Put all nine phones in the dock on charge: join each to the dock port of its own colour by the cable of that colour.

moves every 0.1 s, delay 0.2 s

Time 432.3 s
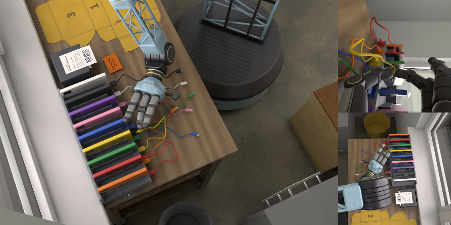C570 R476805345478503402495400498004t500484659i530595676m500511661r470602674e461694437

hold
hold
Rt500514492i500498501m500478486r500505497
Rt500510494i500496502m500483490r500504498
Rt500508495i500497501m500486492
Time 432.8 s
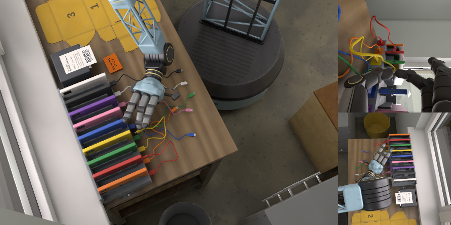C570 R475805345478503402496400498004t500484659i530595676m500511661r470602674e461694438

Ri500499500r500503498
Rt500510495i500502499m500484491
R498500501t500510494m500483490
R496501502499499500500
hold
R498500500500499500500
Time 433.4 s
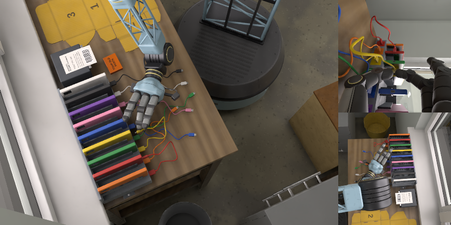C570 R475805346478503402496400498004t500484659i530593677m500511662r470607671e461694438

hold
hold
hold
hold
hold
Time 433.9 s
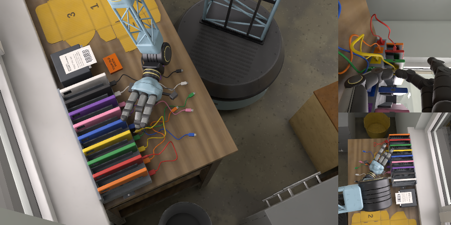C570 R474805346479503402496400498004t500484659i530594677m500511662r470607671e460694438

hold
R498501499
R497501498
R497500498
R498499498t500512493m500481488
R498499498t500513492m500479486
R497500497t500515490m500476483
R497500497t500517489m500473481
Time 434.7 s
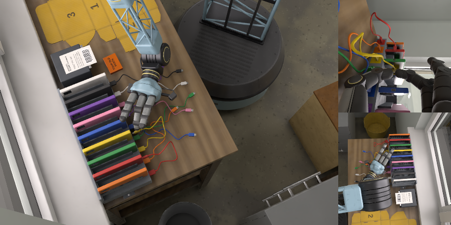C570 R473805345479503402496400498004t500484659i530594677m500511662r470607671e460694438

R497500497t500519487m500471478
R497499496t500521486m500469476
R501500500
R502500500
Rm500468476
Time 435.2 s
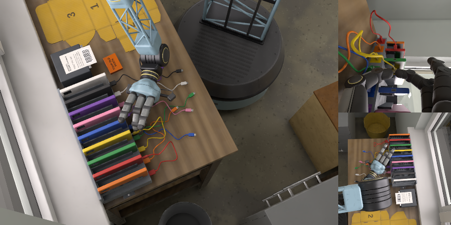C570 R472805344479503402495400498004t500484659i530594677m500511662r470607671e460693438

hold
R499499499
hold
hold
R499499498
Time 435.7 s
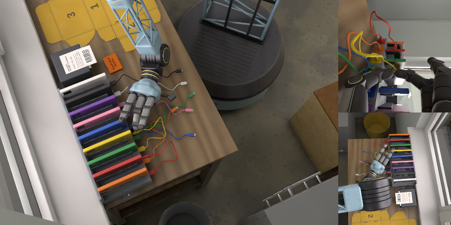C570 R473805345479503402495400498004t500484660i530594677m500511662r470607671e460694438

R498499497
R497498497
R496498497
hold
hold
R496499497
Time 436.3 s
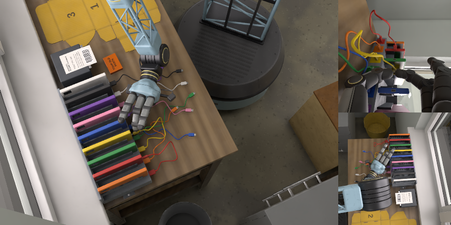C570 R472805344479503402495400498004t500484660i530594677m500511662r470607671e461693438

R494499496500500500500
R492499495
R491499495500500500500
hold
hold
hold
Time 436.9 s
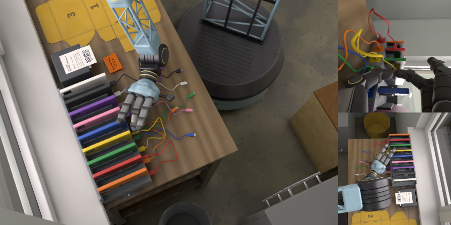C570 R471805344479505402494400497004t500484660i530594677m500511662r470607671e461692438

R493499496
R492499496
hold
hold
hold
R496500497t500519486i500504498m500471478r500501499
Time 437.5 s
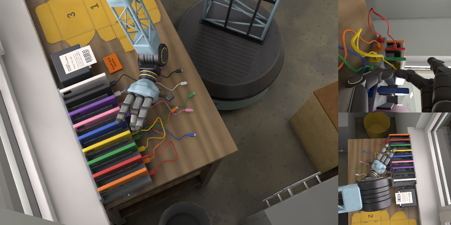C570 R471805344479505402493400496004t500484660i530594677m500511662r470607671e461692439

R499499498499500501500t500510492i500515492m500484488r500508494
R500499498t500499497i500526484m500501496r500510493
R499500498499499501500t500496498i500521487m500507498r500512491
R499500498t500495499i500515489m500509499r500511491
Ri500509493r500506495
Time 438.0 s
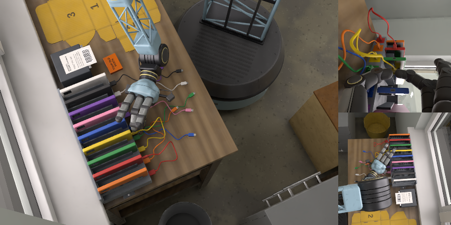C570 R471805344478505403493400496005t500483658i530612667m500511660r470615665e461692438

Rt500496500m500503500
Rr500505496
Rm500499500
hold
R501498505t500500501r500503498
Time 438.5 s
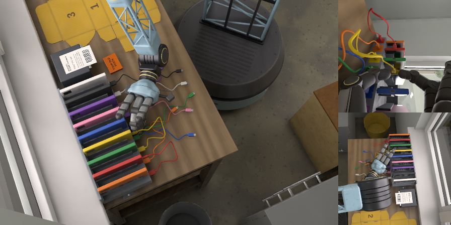C570 R471805343479505402493400496017t500478657i530625657m500519660r470623659e461692438

R503494512
R509488519501496505500t500501501
R515482522503491510500r500501499
R518482520505484518500t500502500
R517485516506477525500
R515489512507473529500
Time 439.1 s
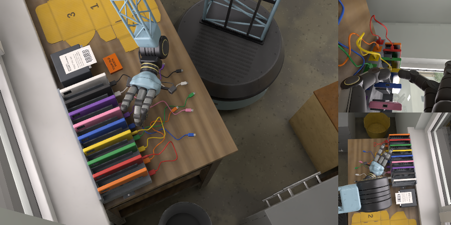C570 R475800350484506401500400494017t500478658i530625657m500518660r470625657e461685440

R514492511507471530500
R514493510505470529500
R512494508504470529500
R512495507502469528500
R512495507501468528500
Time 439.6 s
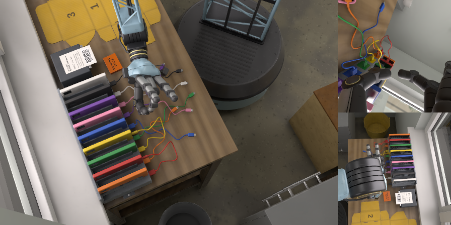C570 R484795357523518404550413496015t500480658i530625657m500518660r470625657e471667433

R512497507501468527500
R511497507500467527500
R512498506499466526500
R511499506498466525500
R512502506498465524500
